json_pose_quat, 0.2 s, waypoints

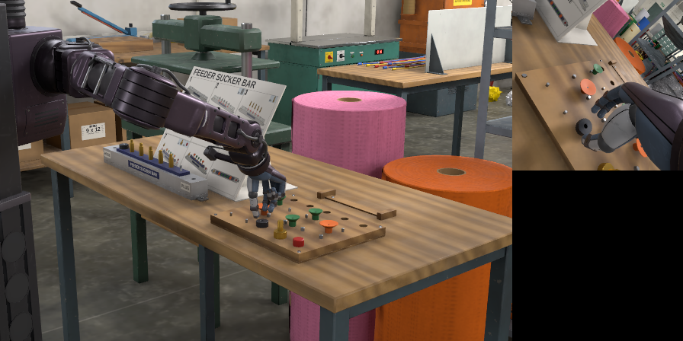R 247 -468 57, 0 0 -100, 100 -5 0, 33, tips 12 16 104, 19 62 105, 6 62 105, -9 34 55, -18 32 50. Base. Camera -1039 -1154 550, 85 46 -27, 48 -88 0
{"arm": {"position": [0.247, -0.468, 0.057], "rotation": [0.001, -0.726, -0.688, 0.001], "gripper": 0.033, "thumb": [0.012, 0.016, 0.104], "index": [0.019, 0.062, 0.105], "middle": [0.006, 0.062, 0.105], "ring": [-0.009, 0.034, 0.055], "little": [-0.018, 0.032, 0.050]}, "base": [0.000, 0.000, 0.000]}

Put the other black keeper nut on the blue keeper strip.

{"arm": {"position": [0.249, -0.467, 0.057], "thumb": [0.012, 0.017, 0.104], "middle": [0.005, 0.062, 0.105], "ring": [-0.009, 0.035, 0.056], "little": [-0.018, 0.033, 0.050]}}
